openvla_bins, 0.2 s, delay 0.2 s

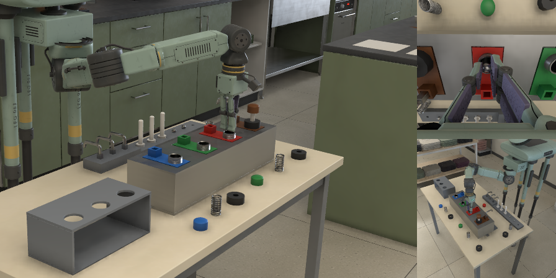R 62 -45 1985, -5 95 32, -56 24 -79, 14. Base. Camera 753, 5 -95 -32

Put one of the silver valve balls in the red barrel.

128 129 128 128 128 128 20 128 128 128
